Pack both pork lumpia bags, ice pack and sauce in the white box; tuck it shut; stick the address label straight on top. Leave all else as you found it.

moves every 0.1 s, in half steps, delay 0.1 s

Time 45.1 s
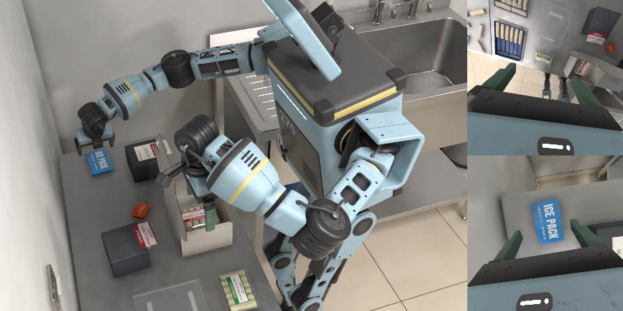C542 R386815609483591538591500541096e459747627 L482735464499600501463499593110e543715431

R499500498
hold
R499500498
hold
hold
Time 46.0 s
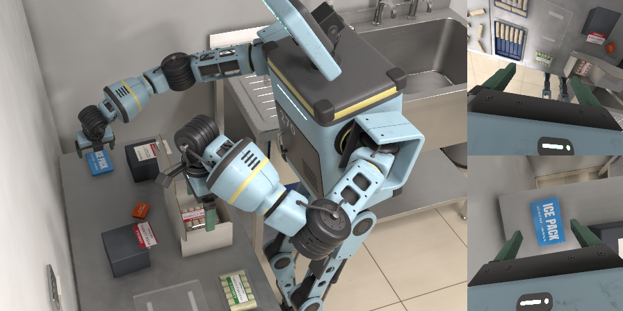C542 R386819610484591538592500540096e460748625 L482735464499600501463499593110e543715431

R499558513
R497550510500502500500
R497538508
R499528503
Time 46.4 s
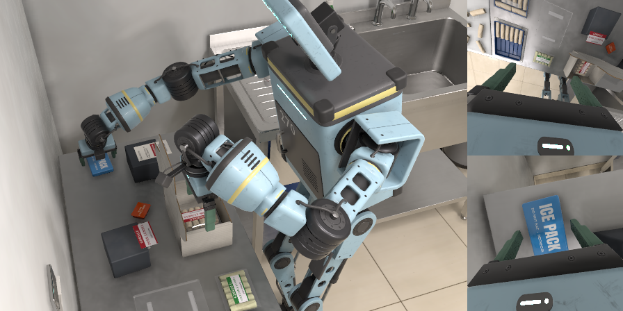C542 R386832612484591538592500538096e461755618 L482735464499600501463499593110e543715431

R499514503
hold
hold
R500502500500500500476
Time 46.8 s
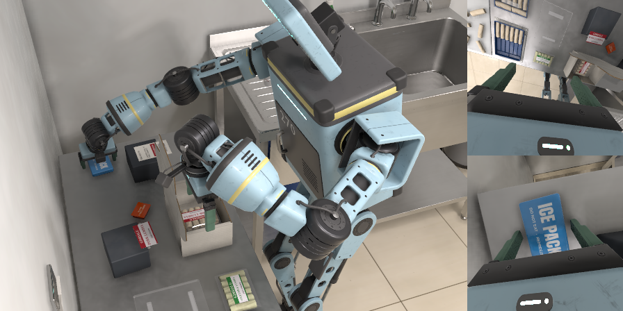C542 R385833613484591538592500538096e462756617 L482735464499600501463499593110e543715431

hold
hold
hold
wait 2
R499482496500500500496
